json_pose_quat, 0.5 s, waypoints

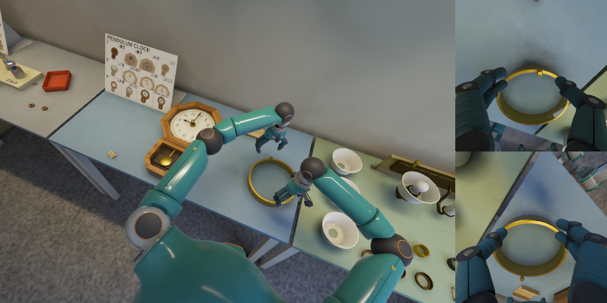R 469 -82 116, 0 0 -100, -76 65 0, 80, tips 0 -49 145, 12 48 146, -12 48 146. L 647 84 121, 1 1 -100, 58 -82 0, 80, tips 0 49 145, 12 -48 147, -12 -48 146. Base. Camera 29 14 907, 52 23 -82, 50 -86 7
{"right": {"position": [0.469, -0.082, 0.116], "rotation": [0.000, -0.416, 0.909, 0.001], "gripper": 0.080, "thumb": [0.000, -0.049, 0.145], "index": [0.012, 0.048, 0.146], "middle": [-0.012, 0.048, 0.146]}, "left": {"position": [0.647, 0.084, 0.121], "rotation": [0.002, -0.953, -0.303, -0.005], "gripper": 0.080, "thumb": [0.000, 0.049, 0.145], "index": [0.012, -0.048, 0.147], "middle": [-0.012, -0.048, 0.146]}, "base": [0.000, 0.000, 0.000]}

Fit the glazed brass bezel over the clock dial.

{"right": {"position": [0.470, -0.082, 0.116], "rotation": [0.000, -0.416, 0.909, 0.002], "index": [0.012, 0.047, 0.146]}, "left": {"position": [0.648, 0.084, 0.120], "middle": [-0.012, -0.047, 0.146]}, "base": [0.045, -0.029, 0.129]}
